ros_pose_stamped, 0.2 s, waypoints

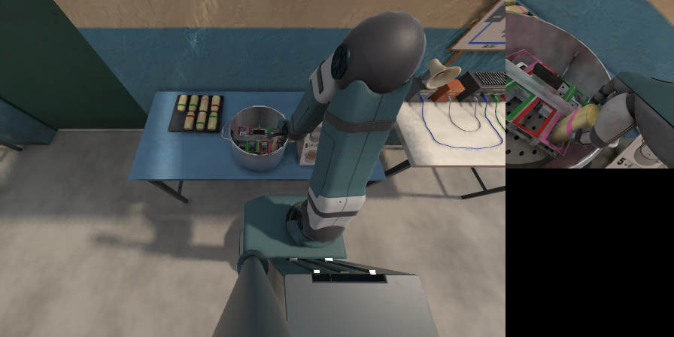R 474 51 207, 1 10 -99, 100 -6 0, 26, tips 15 18 124, 15 74 125, 6 44 63. Base. Head 0 66. Camera 0 173 890, 41 0 -91, 0 -100 0
pose: {position: {x: 0.4741, y: 0.0513, z: 0.2074}, orientation: {x: -0.728, y: -0.683, z: -0.037, w: 0.036}}
gripper: {position: 0.0256}
thumb: {thumb_x: 0.0149, thumb_y: 0.0185, thumb_z: 0.1242}
index: {index_x: 0.0147, index_y: 0.0737, index_z: 0.1253}
middle: {middle_x: 0.0060, middle_y: 0.0445, middle_z: 0.0631}
base: {forward: 0.0000, left: 0.0000, turn_left: 0.000}
head: {pan: 0.004, tilt: 1.150}

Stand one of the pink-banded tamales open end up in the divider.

pose: {position: {x: 0.4741, y: 0.0503, z: 0.1879}, orientation: {x: -0.729, y: -0.682, z: -0.037, w: 0.034}}
gripper: {position: 0.0107}
thumb: {thumb_x: 0.0151, thumb_y: 0.0256, thumb_z: 0.1233}
index: {index_x: 0.0155, index_y: 0.0661, index_z: 0.1242}
base: {forward: -0.0001, left: 0.0000, turn_left: 0.000}
